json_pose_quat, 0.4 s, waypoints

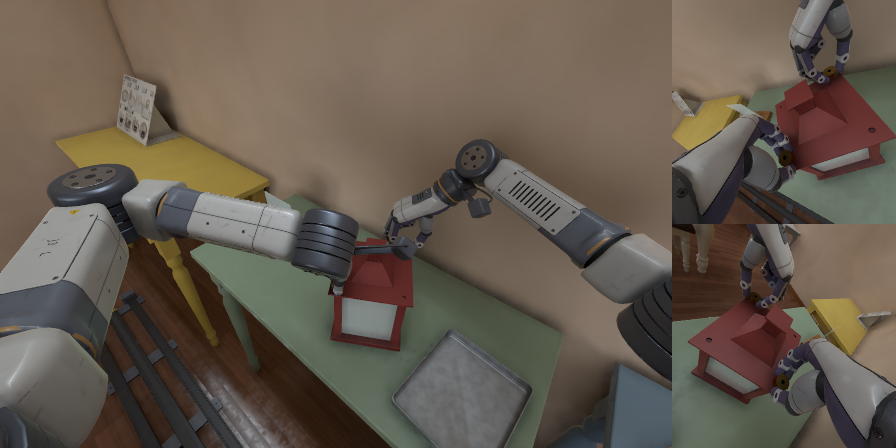R 614 56 969, 0 -1 -100, -20 98 0, 16, tips 17 32 124, 24 62 125, 7 64 125, -10 43 56, -22 42 51. L 465 156 968, 1 -1 -100, -93 -37 0, 16, tips 14 -32 124, 23 -63 125, 6 -63 124, -10 -42 56, -22 -42 51. Base. Camera 129 31 1396, 73 28 -62, 36 -93 0
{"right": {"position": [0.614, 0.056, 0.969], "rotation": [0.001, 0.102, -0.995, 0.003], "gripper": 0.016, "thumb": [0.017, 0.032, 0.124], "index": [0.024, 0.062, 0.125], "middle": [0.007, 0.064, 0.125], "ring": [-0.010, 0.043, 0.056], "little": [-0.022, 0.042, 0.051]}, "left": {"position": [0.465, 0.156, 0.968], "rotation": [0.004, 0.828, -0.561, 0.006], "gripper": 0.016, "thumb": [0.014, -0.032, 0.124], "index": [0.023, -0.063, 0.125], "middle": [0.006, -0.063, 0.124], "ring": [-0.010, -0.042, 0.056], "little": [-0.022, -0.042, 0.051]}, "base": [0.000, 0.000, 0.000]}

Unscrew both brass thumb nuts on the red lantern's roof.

{"right": {"position": [0.615, 0.057, 0.970], "rotation": [0.001, 0.258, -0.966, 0.003], "gripper": 0.001, "thumb": [0.015, 0.048, 0.119], "index": [0.022, 0.055, 0.123], "middle": [0.006, 0.058, 0.122], "little": [-0.021, 0.041, 0.051]}, "left": {"position": [0.467, 0.157, 0.969], "rotation": [-0.002, 0.906, -0.423, 0.000], "gripper": 0.001, "thumb": [0.018, -0.056, 0.115], "index": [0.022, -0.051, 0.121], "middle": [0.006, -0.051, 0.119], "ring": [-0.010, -0.043, 0.056], "little": [-0.021, -0.041, 0.051]}}
